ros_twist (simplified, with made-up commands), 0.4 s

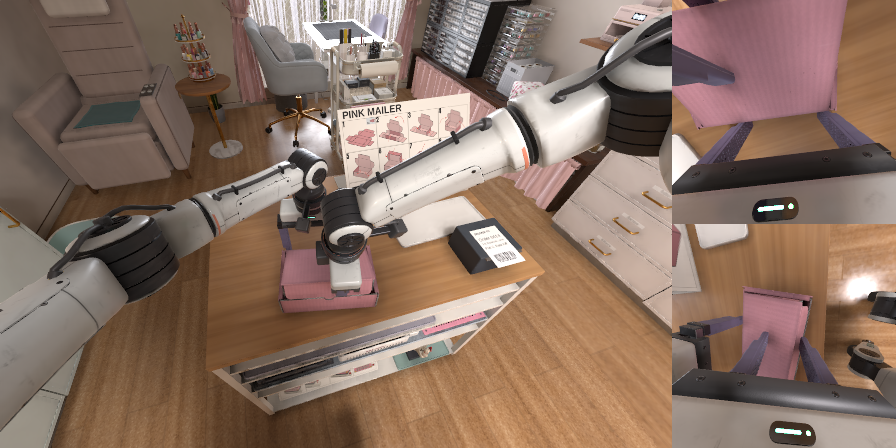R 451 -29 798, 24 0 -97, -97 -2 -24, 58. L 566 28 743, 2 0 -100, -2 100 0, 120. Base. Head -3 48. Camera 148 -4 1303, 67 -4 -74, -5 -100 0

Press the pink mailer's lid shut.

right_twist: {linear: {x: -0.019, y: -0.001, z: -0.009}, angular: {x: 0.00, y: 0.31, z: 0.00}}
right_gripper: {position: 0.068}
left_twist: {linear: {x: 0.000, y: 0.000, z: 0.000}, angular: {x: 0.00, y: 0.00, z: 0.00}}
left_gripper: {position: 0.120}
cmd_vel: {linear: {x: 0.000, y: 0.000}, angular: {z: 0.000}}
head: {pan: 0.00, tilt: 0.00}
